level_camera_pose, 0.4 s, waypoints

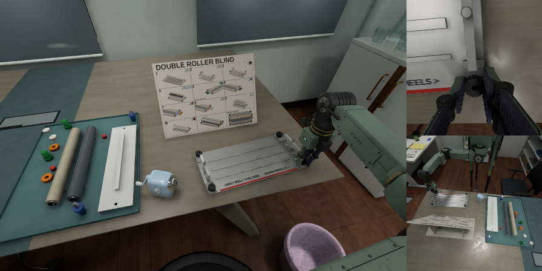R 364 561 440, 0 100 0, 98 0 22, 22. Base. Head 2 45. Camera 1343, 0 70 71, 100 0 0
R591640360500600500598500522022 B500500500 E500500

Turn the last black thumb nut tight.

R591640360500600500587500451032 E501500
